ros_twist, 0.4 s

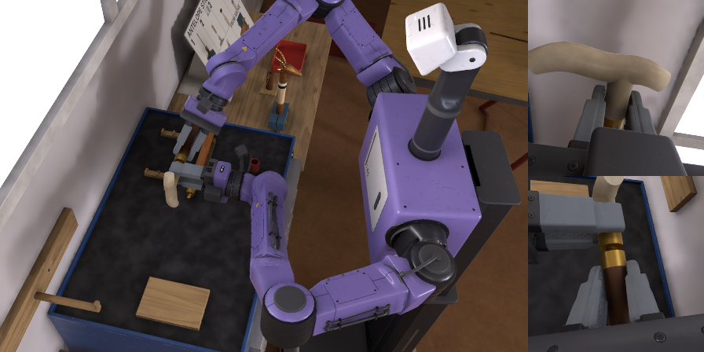R 565 -67 237, 44 56 -71, 90 -19 40, 24. L 577 -7 232, 98 -20 -1, 1 0 100, 25. Base. Camera 428 750 1237, -4 -60 -80, -100 -1 6

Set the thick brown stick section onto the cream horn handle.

right_twist: {linear: {x: 0.002, y: 0.000, z: -0.001}, angular: {x: 0.05, y: 0.33, z: 0.00}}
right_gripper: {position: 0.000}
left_twist: {linear: {x: 0.001, y: 0.000, z: -0.001}, angular: {x: -0.01, y: 0.00, z: 0.00}}
left_gripper: {position: 0.015}
cmd_vel: {linear: {x: 0.000, y: 0.000}, angular: {z: 0.000}}
